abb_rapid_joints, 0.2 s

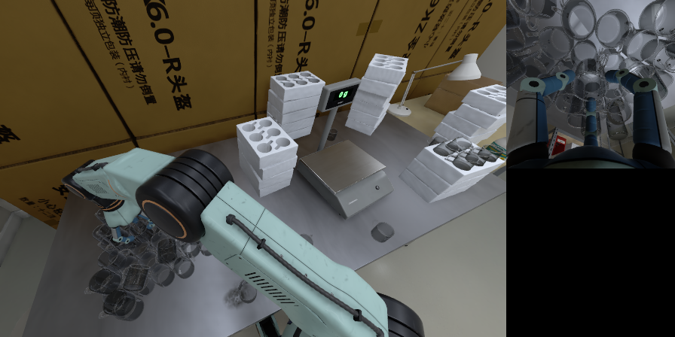R joints -42 48 63 -7 63 -154, 457 430 908, -1 -1 -100, -95 -32 1, 53, tips 0 -35 147, 29 17 146, -30 18 147. Torso joints 257. Base. Head -22 47. Camera 48 180 1505, 63 -26 -73, -38 -93 0
MoveAbsJ [-42.3,48.3,62.6,-6.7,63.3,-153.8], vmax, fine, tool0;
g_MoveTo 52.7;
Set_thumb [0.0,-34.6,146.6];
Set_index [28.7,16.6,146.3];
Set_middle [-30.1,18.3,146.7];
Set_torso [257.1];
Set_base [0.0,0.0,0.0];
Set_head [-22.2,47.0];

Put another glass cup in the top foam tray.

MoveAbsJ [-42.6,46.0,61.0,-6.5,67.2,-154.0], vmax, fine, tool0;
g_MoveTo 37.7;
Set_thumb [0.0,-23.6,143.9];
Set_index [17.1,10.0,142.6];
Set_middle [-16.3,9.4,142.6];
Set_base [0.0,-0.2,0.0];
